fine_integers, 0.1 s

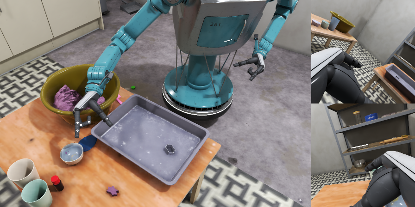R 628 -569 165, 80 34 -50, 48 -85 19, 72, tips 15 -12 123, 15 106 124, 6 44 74. L 313 98 111, 27 -93 -24, -96 -28 0, 72, tips 15 12 123, 15 -106 124, 6 -44 74. Camera 1152 -423 769, -71 9 -70, 12 99 0
62834,-56917,16479,-25170,-8163,-15246,7198,1511,-1228,12299,1547,10552,12379,616,4388,7400,31300,9796,11112,16169,-12149,12591,7194,1511,1229,12299,1549,-10551,12379,601,-4378,7450

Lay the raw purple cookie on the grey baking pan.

64358,-57699,15947,-25357,-8002,-14912,7168,1500,-1198,12308,1570,10561,12423,619,4387,7389,31303,9794,11055,16175,-12145,12582,7177,1512,1192,12312,1570,-10562,12423,620,-4399,7386
